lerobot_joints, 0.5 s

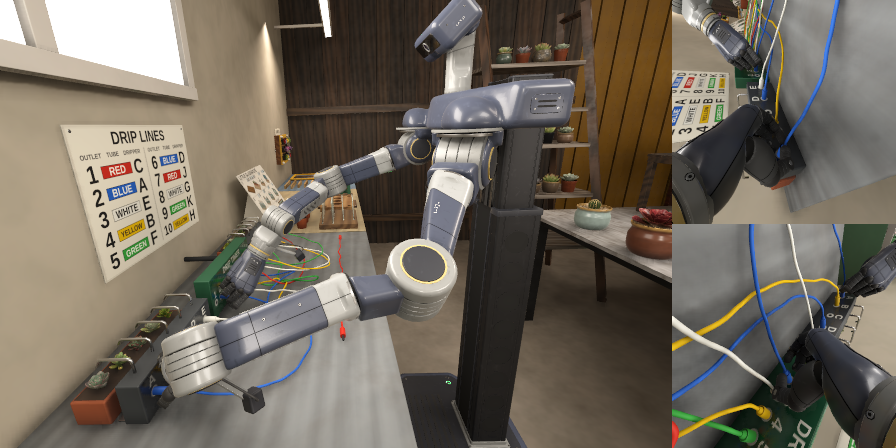R joints -4 70 -90 54 50 -42 -37, 625 113 34, 67 -23 -70, 1 95 -31, 9, tips 18 30 106, 17 65 108, 6 43 74, -10 40 66, -21 39 59. L joints 55 65 -70 35 114 -68 -143, 631 423 35, 67 0 -74, 0 100 0, 0, tips 18 -36 107, 19 -55 109, 7 -45 63, -10 -43 56, -22 -42 51. Torso joints 560. Base. Camera 322 845 458, 3 -95 -30, -100 -2 -4
{"right_j1.pos": -4.0, "right_j2.pos": 70.4, "right_j3.pos": -90.1, "right_j4.pos": 54.4, "right_j5.pos": 49.7, "right_j6.pos": -42.2, "right_j7.pos": -37.4, "right_grip.pos": 10, "right_thumb_x.pos": 17.5, "right_thumb_y.pos": 29.6, "right_thumb_z.pos": 106.3, "right_index_x.pos": 17.5, "right_index_y.pos": 64.5, "right_index_z.pos": 108.1, "right_middle_x.pos": 5.9, "right_middle_y.pos": 43.1, "right_middle_z.pos": 74.2, "right_ring_x.pos": -9.8, "right_ring_y.pos": 40.0, "right_ring_z.pos": 66.2, "right_little_x.pos": -21.0, "right_little_y.pos": 39.1, "right_little_z.pos": 59.3, "left_j1.pos": 54.7, "left_j2.pos": 64.6, "left_j3.pos": -70.2, "left_j4.pos": 34.6, "left_j5.pos": 114.3, "left_j6.pos": -67.8, "left_j7.pos": -143.0, "left_grip.pos": 0, "left_thumb_x.pos": 18.0, "left_thumb_y.pos": -35.7, "left_thumb_z.pos": 106.8, "left_index_x.pos": 18.6, "left_index_y.pos": -54.8, "left_index_z.pos": 108.7, "left_middle_x.pos": 6.8, "left_middle_y.pos": -44.8, "left_middle_z.pos": 63.2, "left_ring_x.pos": -9.8, "left_ring_y.pos": -43.2, "left_ring_z.pos": 55.7, "left_little_x.pos": -21.9, "left_little_y.pos": -41.8, "left_little_z.pos": 50.7, "t1.pos": 559.9, "forward.pos": 0.0, "left.pos": 0.0, "turn_left.pos": 0.0}

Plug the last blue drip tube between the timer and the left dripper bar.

{"right_j1.pos": -3.9, "right_j2.pos": 70.4, "right_j3.pos": -90.1, "right_j4.pos": 54.6, "right_j5.pos": 49.7, "right_j6.pos": -42.2, "right_j7.pos": -37.3, "right_grip.pos": 9, "right_thumb_x.pos": 17.6, "right_thumb_y.pos": 29.7, "right_thumb_z.pos": 106.3, "right_index_x.pos": 17.5, "right_index_y.pos": 63.9, "right_index_z.pos": 107.9, "right_middle_x.pos": 5.8, "right_middle_y.pos": 43.3, "right_middle_z.pos": 74.5, "right_ring_x.pos": -9.8, "right_ring_y.pos": 40.0, "right_ring_z.pos": 66.3, "right_little_x.pos": -21.5, "right_little_y.pos": 38.7, "right_little_z.pos": 58.9, "left_j1.pos": 54.5, "left_j2.pos": 64.7, "left_j3.pos": -70.1, "left_j4.pos": 34.3, "left_j5.pos": 114.5, "left_j6.pos": -67.7, "left_j7.pos": -143.2, "left_grip.pos": 11, "left_thumb_x.pos": 17.6, "left_thumb_y.pos": -29.0, "left_thumb_z.pos": 107.6, "left_index_x.pos": 17.6, "left_index_y.pos": -64.7, "left_index_z.pos": 107.3, "left_middle_x.pos": 5.8, "left_middle_y.pos": -43.4, "left_middle_z.pos": 73.1, "left_ring_x.pos": -9.8, "left_ring_y.pos": -40.8, "left_ring_z.pos": 64.8, "left_little_x.pos": -21.1, "left_little_y.pos": -39.7, "left_little_z.pos": 58.9, "t1.pos": 559.9, "forward.pos": 0.1, "left.pos": 0.0, "turn_left.pos": 0.0}
